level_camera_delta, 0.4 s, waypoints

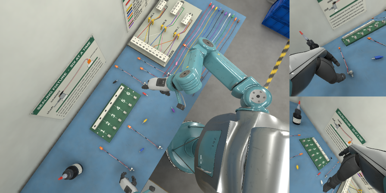R 48 796 191, 0 100 0, -96 0 28, 72, tips 15 -12 123, 15 106 124, 6 43 74. L -89 1073 -228, 2 96 27, 89 11 -44, 18, tips 15 -24 124, 15 -70 125, 6 -44 74. Base. Camera 1139, 0 98 20, 100 0 0

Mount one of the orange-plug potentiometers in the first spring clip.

R500500500500500500499t500500500i500500500m500500501 L518526524481516497501t500500500i500500500m500500500 B500500500
